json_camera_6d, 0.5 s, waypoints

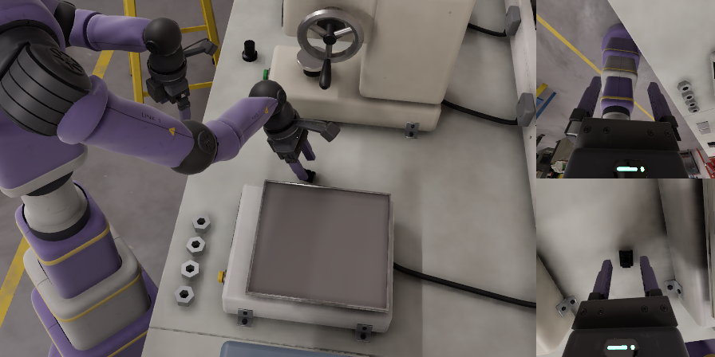R 73 -27 1236, 42 65 64, -33 76 -56, 40. L -179 -133 1216, -1 60 80, 61 64 -47, 68. Camera 1015, 1 -60 -80
{"right": {"position": [0.073, -0.027, 1.236], "rotation": [0.848, -0.025, -0.529, -0.326, 0.762, -0.560], "gripper": 0.040}, "left": {"position": [-0.179, -0.133, 1.216], "rotation": [0.795, -0.483, 0.368, 0.607, 0.641, -0.470], "gripper": 0.068}}

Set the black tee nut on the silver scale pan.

{"right": {"position": [0.075, -0.022, 1.241], "rotation": [0.848, -0.025, -0.529, -0.326, 0.762, -0.559], "gripper": 0.040}, "left": {"position": [-0.179, -0.133, 1.216], "rotation": [0.795, -0.484, 0.367, 0.607, 0.641, -0.470], "gripper": 0.068}}
